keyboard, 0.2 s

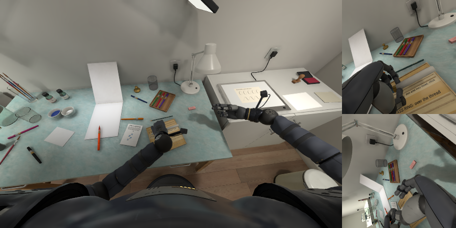R 238 473 369, -99 -11 2, -6 70 71, 31, tips 15 24 124, 23 70 125, 6 70 125, -10 40 66, -21 39 60. L -44 617 306, 7 97 21, 38 17 -91, 2, tips 18 -34 106, 19 -58 108, 7 -44 63, -10 -41 58, -20 -38 54. Base. Head 0 55. Camera 701, 0 82 57, 100 0 0

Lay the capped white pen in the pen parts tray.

R> x1 L> a3 f7 s4 k1 q1 l1 x2
